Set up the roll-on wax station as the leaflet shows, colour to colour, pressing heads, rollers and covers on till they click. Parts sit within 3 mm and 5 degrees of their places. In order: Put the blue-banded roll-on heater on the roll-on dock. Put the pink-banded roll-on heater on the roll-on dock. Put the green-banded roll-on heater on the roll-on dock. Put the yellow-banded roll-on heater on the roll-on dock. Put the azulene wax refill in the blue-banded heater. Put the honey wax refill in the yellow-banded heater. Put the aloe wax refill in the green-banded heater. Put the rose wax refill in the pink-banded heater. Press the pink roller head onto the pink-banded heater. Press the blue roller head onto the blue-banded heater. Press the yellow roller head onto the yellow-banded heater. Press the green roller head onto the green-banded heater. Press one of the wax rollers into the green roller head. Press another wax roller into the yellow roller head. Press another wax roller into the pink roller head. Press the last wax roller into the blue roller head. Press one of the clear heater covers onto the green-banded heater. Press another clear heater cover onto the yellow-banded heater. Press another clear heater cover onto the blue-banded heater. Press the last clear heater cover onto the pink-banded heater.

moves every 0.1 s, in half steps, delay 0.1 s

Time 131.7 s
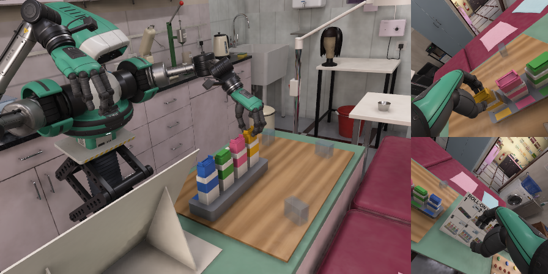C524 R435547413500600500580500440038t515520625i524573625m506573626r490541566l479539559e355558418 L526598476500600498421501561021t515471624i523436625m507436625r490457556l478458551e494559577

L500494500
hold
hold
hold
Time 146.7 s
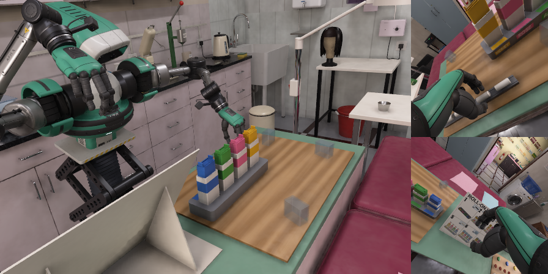C524 R436547413500600500580500440038t515520625i524573625m506573626r490541566l479539559e355557418 L515628522500600500421500561025t515473624i523434626m506434625r490460566l478461559e481571622

Lt501494499i500504499m500504499r500500498l501500499
L500500500t500497500i500505500m500505500r500501500l501500500
Lt500497500i500505500
Lt500498501m500504501r500500501
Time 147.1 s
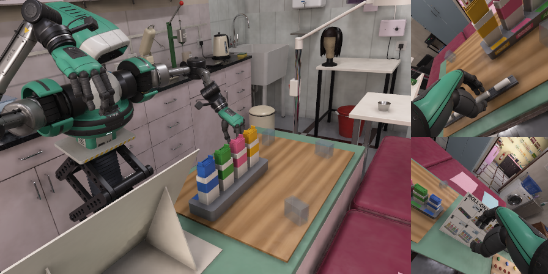C524 R436547413500600500580500440038t515520625i524573625m506573626r490541566l479539559e355557418 L515628522500600500421500561016t515469624i523438625m506438625r490460565l479461559e481571622

Lt500497501i500505500m500505500
Li500501500m500501500
Lt500495500
Lt500497499i500501499m500502499
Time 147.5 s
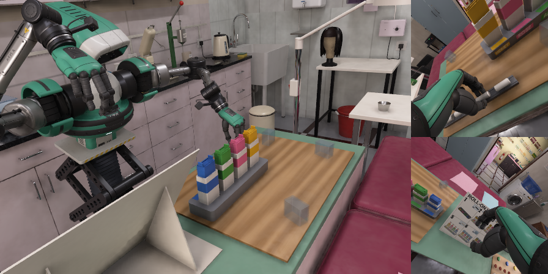C524 R436547413500600500580500440038t515520625i524573625m506573626r490541566l479539559e355557418 L515628522500600500421500561012t515467625i524441626m506441626r490460566l479461559e481571622

Lt500492497i499507498m500507497r500500499
Lt501485495i499511497m499510496r500500497l500500497
Lt502480493i498512496m499512495
Lr500500497
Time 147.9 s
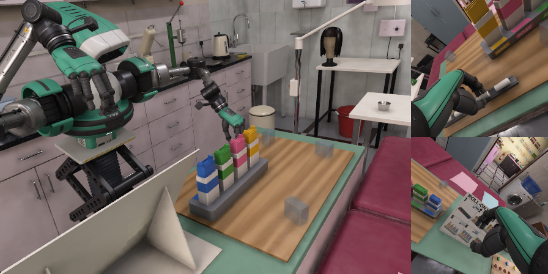C524 R436547413500600500580500440038t515520625i524573625m506573626r490541566l479539559e355557418 L515628522500600500421500561009t515465624i524442625m507441625r490460565l479461559e481571622

Lr500500497l501500498
Ll501499498
Lr500500497l501499498
L498496501r500500497l500500498
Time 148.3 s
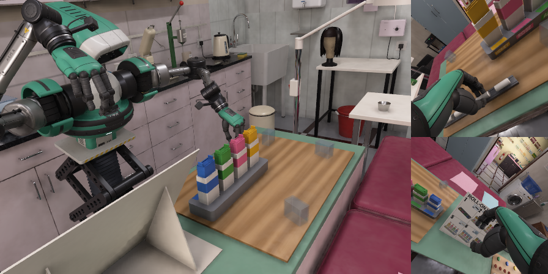C524 R436547413500600500580500440038t515520625i524573625m506573626r490541566l479539559e355557418 L515628522500600500421500561008t515465624i524442625m506442625r490460561l479460555e481571622

L498474501
L497446497r500499497l500500498
L487424481e510478486
L473416461e521472469
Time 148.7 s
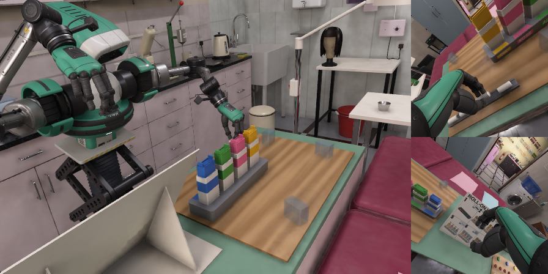C524 R436547413500600500580500440038t515520625i524573625m506573626r490541566l479539559e355557418 L514621522500600500421500561008t515465624i524442625m506442625r490460558l479460553e481570622

L458426441500500500500r499499499l500499499
L449440427
L447450417
L451456413r500498499l500499499
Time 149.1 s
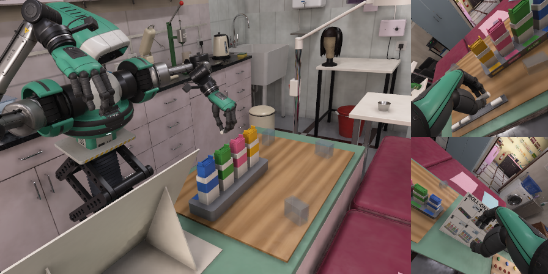C524 R436547413500600500580500440038t515520625i524573625m506573626r490541566l479539559e355558418 L504605507500600500421500561008t515465624i524442625m506442625r490459557l478459552e489563608

L459460406e529470403
L470460402e522468399
L484462400e514472394
L496464398e506478396
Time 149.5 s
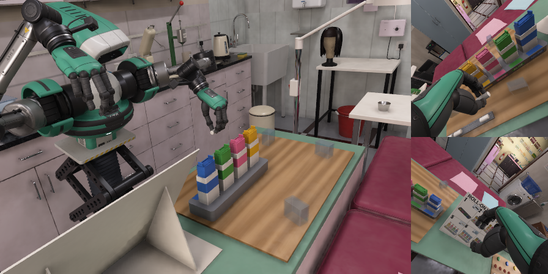C524 R436547413500600500580500440038t515520625i524573625m506573626r490541566l479539559e355558418 L498598489500600500421500561008t515465624i524442625m506442625r490457556l478458551e493559592

L507468398e498482399
L513470398e490482400
L517468399e483484404
L517470399e476484407
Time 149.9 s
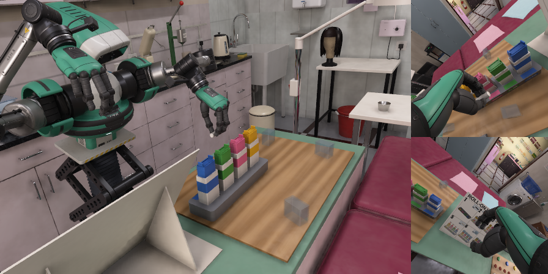C524 R436547413500600500580500440038t515520625i524573625m506573626r490541566l479539559e355558418 L499591468500600501421499561008t515465624i524442625m506442625r490457556l478458551e492554570

L518472405
L517478416497500499500
L514494438
L510508461
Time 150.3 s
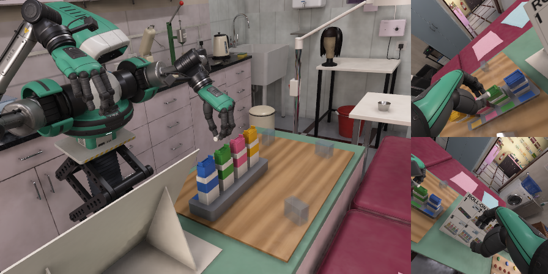C524 R436547413500600500580500440038t515520625i524573625m506573626r490541566l479539559e355557418 L502586448499600501421499561008t515465624i524442625m506442625r490457556l478458551e486552550

L507510483
hold
hold
hold
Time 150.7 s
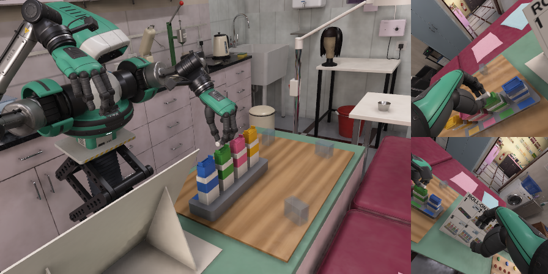C524 R436547413500600500580500440038t515520625i524573625m506573626r490541566l479539559e355557418 L502588445500600500421500561008t515465624i524442625m506442625r490457556l478458551e484553545

L501504502499498498500
L503508503499496498500
L503510503
L501510502
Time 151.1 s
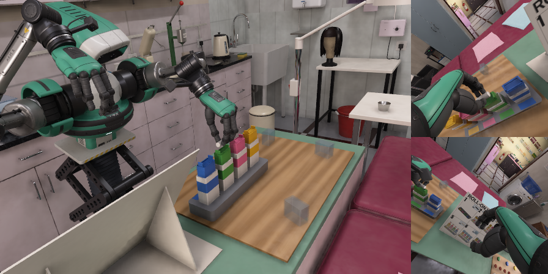C524 R436547413500600500580500440038t515520625i524573625m506573626r490541566l479539559e355557418 L503589445501600499420501560008t515465624i524442625m506442625r490457556l478458551e484553546

L500510500
L500510500
L500510500
L500512500
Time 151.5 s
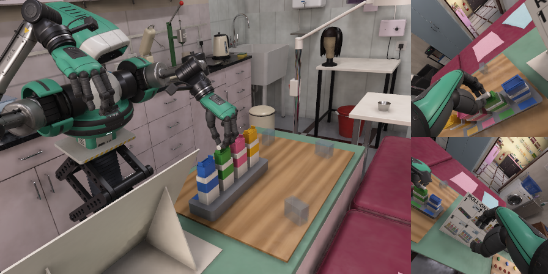C524 R436547413500600500580500440038t515520625i524573625m506573626r490541566l479539559e355558418 L503591445501600499420501559008t515465624i524442625m506442625r490457556l478458551e484554546

L500518500
L498520501
L498518501
L500524500
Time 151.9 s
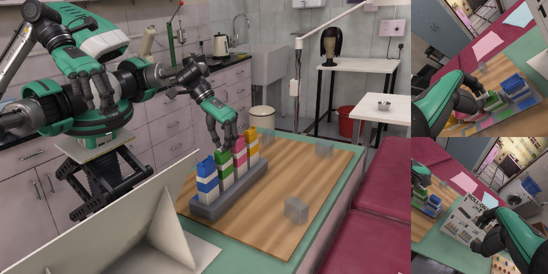C524 R435547413500600500580500440038t515520625i524573625m506573626r490541566l479539559e355557418 L503594445501600499420502559008t515465624i524442625m506442625r490457556l478458551e485555546

L500528500t501487495i499507497m500506497
L500530500t501493498i499504499m500504499r500501502l501501502
hold
Lr500501504l501502503
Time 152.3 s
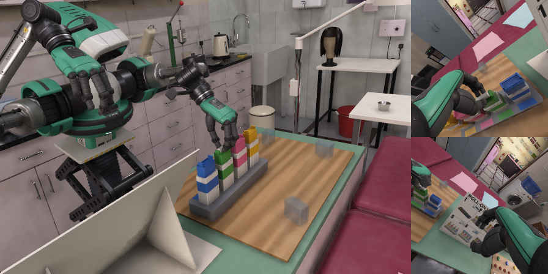C524 R435547413500600500580500440038t515520625i524573625m506573626r490541566l479539559e355557418 L503594445502600498420503559009t515466624i524442625m507442624r490458557l478459552e485556546

L500520500
L500508500
L500496500r500501502l500500502e498490501
L500486500
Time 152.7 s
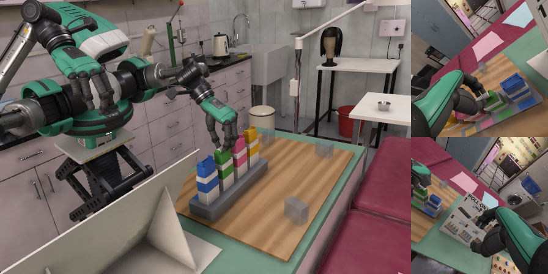C524 R435547413500600500580500440038t515520625i524573625m506573626r490541566l479539559e355558418 L503593445501600499420501559009t515466624i523442626m507442625r490459560l479460554e485555546

L498486501
L498488501t500492498
Lm499504498
hold
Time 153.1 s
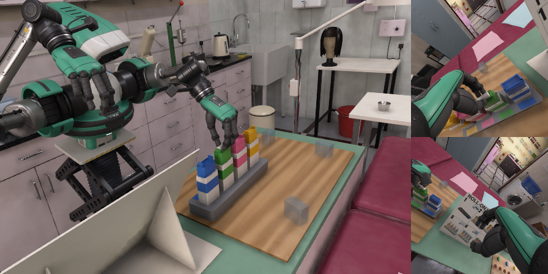C524 R436547413500600500580500440038t515520625i524573625m506573626r490541566l479539559e356558418 L503592445501600500420501559009t515466625i523442626m507442626r490459561l478460556e485554546

hold
hold
L498504501
L498510501500502500500t500494498i500503499m500503498
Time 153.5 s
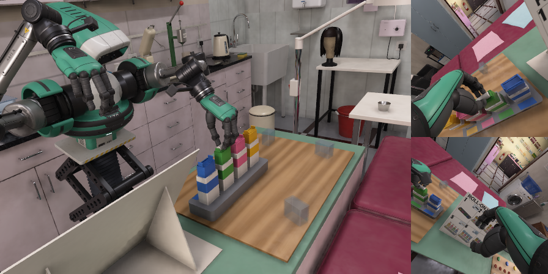C524 R436547413500600500580500440038t515520625i524573625m506573626r490541566l479539559e356558418 L503592445501600499420501559009t515466625i523442626m506443626r490459561l478460556e484554546

L501510502t500498500i500501500m500501500
Lt500501500i500499500m500499500
L500502500t500501500i500498500m500498500
Lt500502500i500498500m500498500
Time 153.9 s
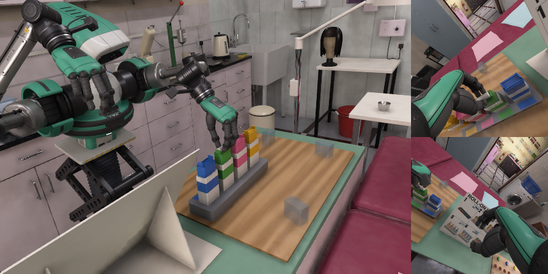C524 R436547413500600500580500440038t515520625i524573625m506573626r490541566l479539559e356558418 L503593445501600499420501560012t515468625i524441626m506441626r490459561l478460556e485555546

Lt500503500i500497500m500497500
Lt500506500i500494500m500494500r500500501l500500501
Lt500506500i500492500m500492500r500500502l500500502
hold
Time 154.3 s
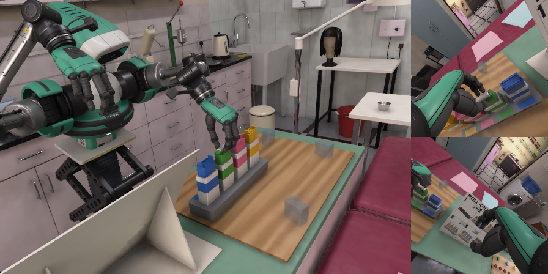C524 R436547413500600500580500440038t515520625i524573625m506573626r490541566l479539559e356558418 L503594445501600500420501560023t515473625i524435626m506435625r490459562l478460556e485555546

Lr500500502l500500502
Lr500500502
L501494502r500500502
L499472504
L498450513t500501500i500499500m500499500l501501501
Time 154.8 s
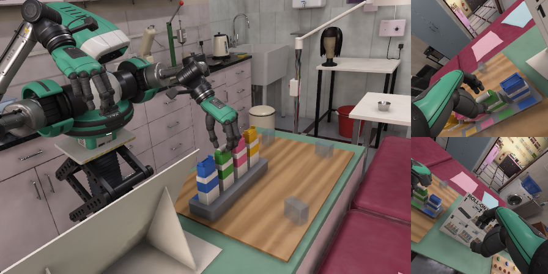C524 R436547413500600500580500440038t515520625i524573625m506573626r490541566l479539559e356558418 L503593445501600500420501560028t515475625i524432626m506432626r490459565l478460558e485555546

L501454544t500503500i500497500m500497500
L502474580e527484577
L505500604
L505520611
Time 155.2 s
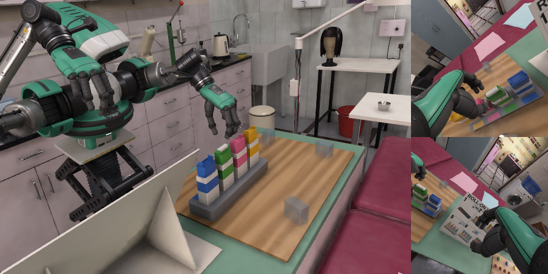C524 R435547412500600500580500440038t515520625i524573625m506573626r490541566l479539559e355558418 L503585456501600499420502560033t515477625i524429626m506429626r490459566l479461559e489551560

L505532611501502502500
L505534606
L504534607
L504534609e496520609
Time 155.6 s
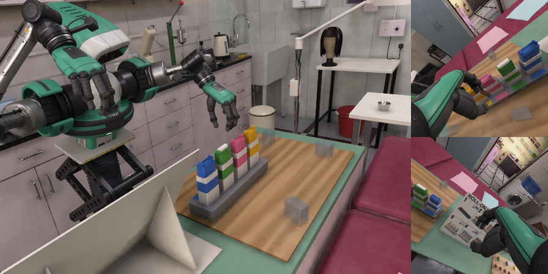C524 R436547413500600500580500440038t515520625i524573625m506573626r490541566l479539559e355558418 L505590476501600498421502561034t515478625i524429626m506429626r490459566l479461559e493555577

L509534609503502501500e486518606
L514536607e478522607
L522538605
L532540603
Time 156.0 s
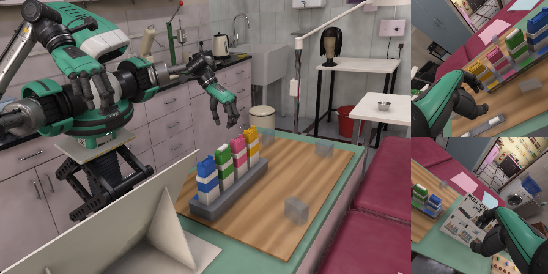C524 R436547413500600500580500440038t515520625i524573625m506573626r490541566l479539559e355557419 L507597498501600499421501562034t515478625i524429626m506429626r490459566l479461559e491560600

L545538597
L551538592
L556538588503502501500
L562538586
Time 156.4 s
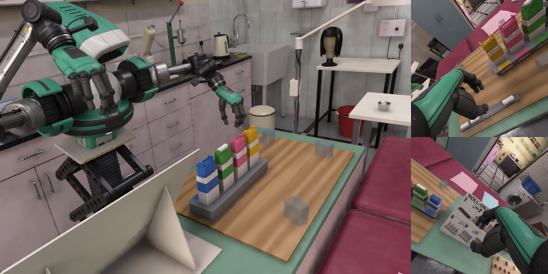C524 R436547413500600500580500440038t515520625i524573625m506573626r490541566l479539559e355557418 L517607521500600499421501562034t515478625i524429626m506429626r490459566l479461559e481567622

L564538586
L561540584
L558538579
L552536571
